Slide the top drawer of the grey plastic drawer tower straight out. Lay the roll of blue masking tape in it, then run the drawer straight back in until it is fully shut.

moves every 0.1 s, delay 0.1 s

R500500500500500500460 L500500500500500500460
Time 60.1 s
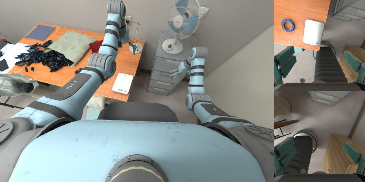C566 R576642338500600500600500496120e571603281 L479610364500600500600500496120e467571309

R500499501501499499460 L497501502500500500460
R501498503502498498460 L493503505501499500460
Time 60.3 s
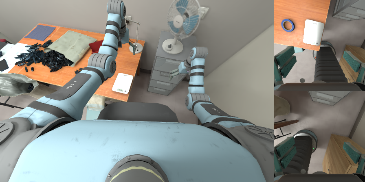C566 R576642338500600500600500496116e571603281 L479610365500600500600500496117e467571309

R502496506503496496460 L484507510502497501460
R503495510505493493460 L474511515503496501460
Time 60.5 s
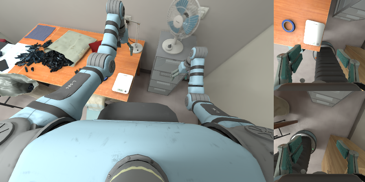C566 R577642339502600502600498498081e570604281 L477611366500600501600500497083e466571309

R503493514507491490479 L464513517504495501477
R504492517509489488500 L454515516505493501500
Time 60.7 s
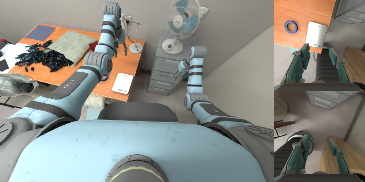C566 R577641341507600506600493503050e569604281 L471613369499600502600501500051e463570310

R504491518510488487500 L449514512507493501500
R505490518510488487500 L445512508508492501500
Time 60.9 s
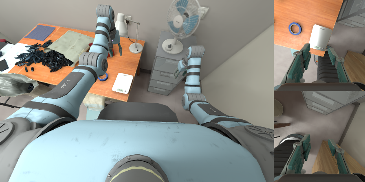C566 R578639344515598513598484511050e567604281 L462616372498600506600501505050e458571311

R505490517510488487500 L445511504508492501500
R505491518510488487500 L443510501507492502500
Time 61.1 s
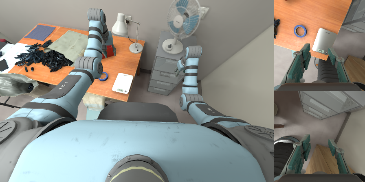C566 R580637348522595521595474517050e564605281 L451618374498599511599501511050e452576310

R505491518510487487500 L444510500507493502500
R505490519510487487500 L444509499508493502500
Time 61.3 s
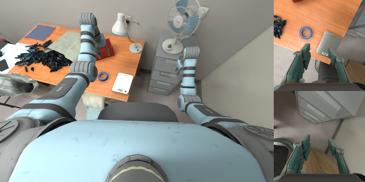C566 R581635352528591529591465523050e562606280 L439620374496599516599501516050e445580308

R505490518511488487500 L445509498508492502500
R505491518511488486500 L444509497508492502500
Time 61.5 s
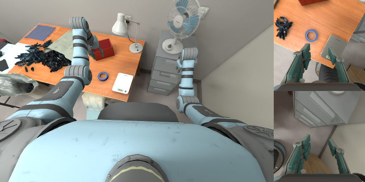C566 R582633356533586538585455529050e560607279 L428622374494598521598501521050e437583305

R505490518511488486500 L447508497508493502500
R504490518510487487500 L453506497507494502500
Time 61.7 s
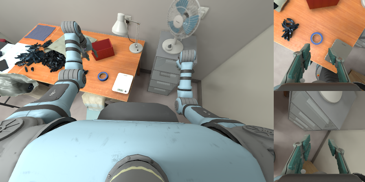C566 R583631360537580547577445532050e559608277 L417624374492596526596501526050e430586302

R505490518510487487500 L464505498506495501500
R505491518510488487500 L476503498504496501500
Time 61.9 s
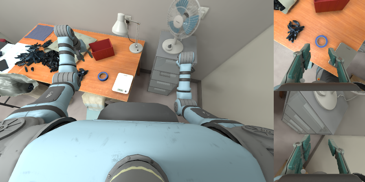C566 R584629363540573555569436535050e559609276 L408625373490595530595500530050e424587299

R505491518511488487500 L488502499
R505491518511487488500 L496500500
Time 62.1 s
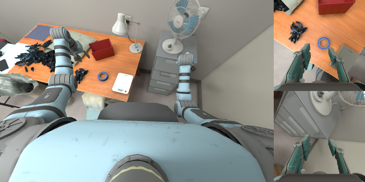C566 R585627367541565563560428535050e559610275 L403626373489594532595500532050e421588297

R505490518511487487500
R505490517510487487500
